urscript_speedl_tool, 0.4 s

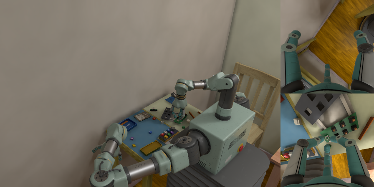R 277 1154 1448, 0 100 0, 100 0 -5, 21, tips 0 -18 147, 16 9 146, -16 9 146. L -154 1101 1003, -28 95 14, 89 21 42, 142, tips 0 82 147, 71 -41 147, -71 -41 147. Base. Camera 1211, 1 56 83, 100 -2 0

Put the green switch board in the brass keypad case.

speedl(in_tool([0.000, 0.002, 0.008, 0.00, 0.00, 0.00]), a=5) # right
rq_move(218) # right
set_thumb([0.000, 0.000, 0.000]) # right
set_index([0.000, 0.000, 0.000]) # right
set_middle([0.000, 0.000, 0.000]) # right
speedl(in_tool([-0.003, -0.002, 0.011, 0.01, 0.00, 0.00]), a=5) # left
rq_move(0) # left
set_thumb([0.000, 0.000, 0.000]) # left
set_index([0.000, 0.000, 0.000]) # left
set_middle([0.000, 0.000, 0.000]) # left
set_base([0.000, 0.000, 0.000])
